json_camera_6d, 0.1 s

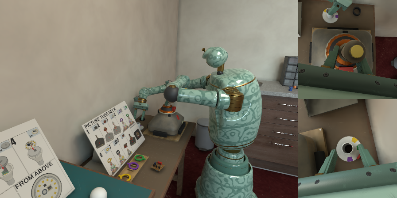R -81 148 1489, -20 96 -20, -92 -12 37, 54. L 141 27 1418, -43 73 54, 56 -25 79, 41. Base. Camera 665, 0 -95 -30
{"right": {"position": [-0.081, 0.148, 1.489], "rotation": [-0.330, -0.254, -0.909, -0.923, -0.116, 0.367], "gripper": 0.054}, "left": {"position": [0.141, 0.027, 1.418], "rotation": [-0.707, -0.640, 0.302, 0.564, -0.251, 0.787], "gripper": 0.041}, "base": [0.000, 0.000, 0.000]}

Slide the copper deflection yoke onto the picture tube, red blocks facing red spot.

{"right": {"position": [-0.081, 0.148, 1.489], "rotation": [-0.330, -0.254, -0.909, -0.923, -0.116, 0.367], "gripper": 0.054}, "left": {"position": [0.141, 0.029, 1.419], "rotation": [-0.707, -0.640, 0.302, 0.564, -0.251, 0.787], "gripper": 0.058}, "base": [0.000, 0.000, 0.000]}
